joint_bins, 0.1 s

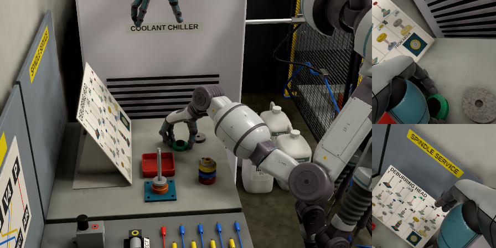R joints -9 138 28 117 94 -45 61, 651 -240 455, 0 0 -100, 100 0 0, 119, tips 21 -14 152, 30 130 154, 6 130 155. L joints 50 17 -57 106 26 -75 24, 602 -141 22, 0 0 -100, -77 64 0, 50, tips 22 -22 153, 30 -92 155, 5 -92 155. Torso joints 537. Camera 960 1407 1033, -21 -84 -51, -97 24 0

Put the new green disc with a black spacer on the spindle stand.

128 128 128 128 128 128 128 255 128 128 128 128 128 128 128 128 128 131 130 130 131 132 124 129 76 128 128 128 128 128 128 128 128 128 128
